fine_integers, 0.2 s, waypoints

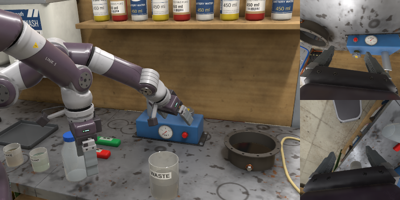R 349 -26 191, 0 0 -100, 0 100 0, 94. L 705 130 165, 58 27 -77, -43 90 -1, 94. Camera 234 -719 619, 37 85 -37, 91 -42 -5
34943,-2634,19097,8,-31399,10,9400,70465,12962,16543,-5446,23931,1850,9400

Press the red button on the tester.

done
